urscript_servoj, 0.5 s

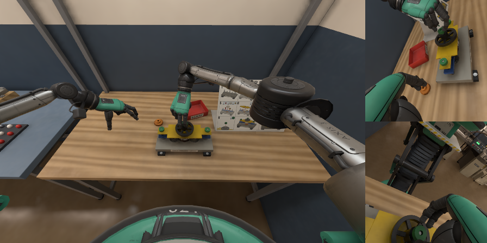R joints 83 5 -92 46 117 -103 -121, 463 -8 184, 0 -1 -100, -96 27 0, 27, tips 14 24 124, 24 67 125, 6 66 125, -10 43 56, -22 41 51. L joints 56 75 -64 107 99 -52 -34, 449 266 195, 0 0 -100, -56 83 0, 96, tips 15 12 123, 24 -105 124, 6 -106 125, -10 -40 66, -22 -39 60. Torso joints 369. Base. Head 0 47. Camera 90 1 605, 66 0 -75, 0 -100 0
servoj([1.4407, 0.0794, -1.6047, 0.8006, 2.0339, -1.7890, -2.1087]) # right
rq_move(184) # right
set_thumb([0.014, 0.024, 0.124]) # right
set_index([0.024, 0.067, 0.125]) # right
set_middle([0.006, 0.066, 0.125]) # right
set_ring([-0.010, 0.043, 0.056]) # right
set_little([-0.022, 0.041, 0.051]) # right
servoj([0.9796, 1.3148, -1.1136, 1.8609, 1.7310, -0.9146, -0.5855]) # left
rq_move(0) # left
set_thumb([0.015, 0.012, 0.123]) # left
set_index([0.024, -0.105, 0.124]) # left
set_middle([0.006, -0.106, 0.125]) # left
set_ring([-0.010, -0.040, 0.066]) # left
set_little([-0.022, -0.039, 0.060]) # left
set_torso([0.369])
set_base([0.000, 0.000, 0.0000])
set_head([0.0005, 0.8212])

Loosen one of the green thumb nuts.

servoj([1.4191, 0.5155, -1.5855, 1.4073, 1.9999, -1.1112, -1.1072]) # right
rq_move(163) # right
set_thumb([0.015, 0.022, 0.125]) # right
set_index([0.024, 0.071, 0.125]) # right
set_middle([0.007, 0.071, 0.125]) # right
set_ring([-0.010, 0.039, 0.063]) # right
set_little([-0.021, 0.039, 0.057]) # right
servoj([0.9799, 1.3165, -1.1128, 1.8613, 1.7330, -0.9152, -0.5870]) # left
set_index([0.024, -0.106, 0.124]) # left
set_middle([0.005, -0.106, 0.125]) # left
set_base([0.000, 0.000, -0.0003])
set_head([0.0006, 0.8188])
